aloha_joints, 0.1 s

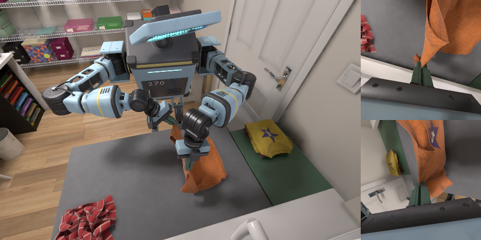R joints 120 37 -91 124 -89 46 85, 404 17 967, 4 68 -73, 6 -73 -68, 3. L joints 123 14 -88 70 89 -81 -119, 632 36 968, 19 -14 -97, -6 99 -15, 3. Torso joints 386. Base. Camera 932 -44 1553, -68 11 -73, 16 99 0
[2.153, 0.239, -1.544, 1.215, 1.546, -1.422, -2.082, 0.02, 2.097, 0.654, -1.593, 2.173, -1.559, 0.802, 1.476, 0.03, 0.386, 0.000, 0.000, 0.000]

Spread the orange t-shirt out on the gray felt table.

[2.171, 0.315, -1.557, 1.297, 1.559, -1.427, -2.060, 0.04, 2.121, 0.583, -1.602, 2.154, -1.577, 0.795, 1.525, 0.05, 0.383, 0.005, -0.012, -0.017]
